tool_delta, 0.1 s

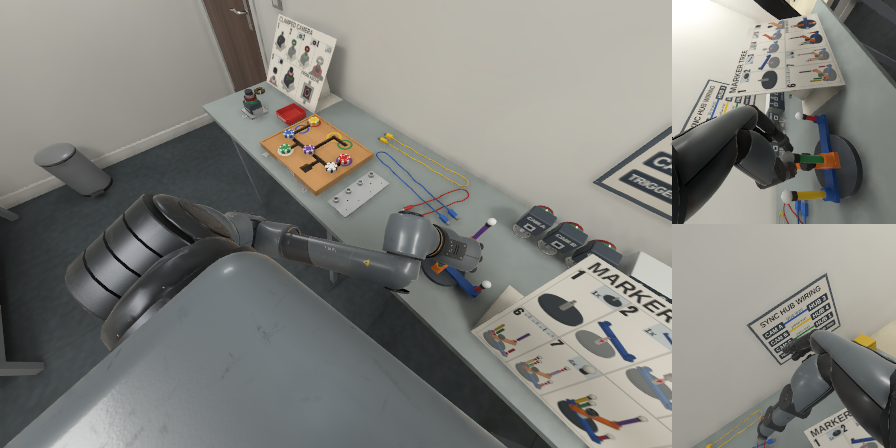R 489 132 115, -17 45 88, 98 12 13, 96, tips 17 -13 122, 29 106 123, 6 107 125, -18 107 121. L 278 489 225, 35 82 46, -89 14 43, 6, tips 17 -28 123, 24 -57 125, 6 -45 63, -14 -43 56. Base. Head 37 57. Camera 632, 0 84 54, 100 0 0

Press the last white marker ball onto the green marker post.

R500500500t500500500 L502501503499500499498t500501500i500499500m500500500r500500500 B500500500
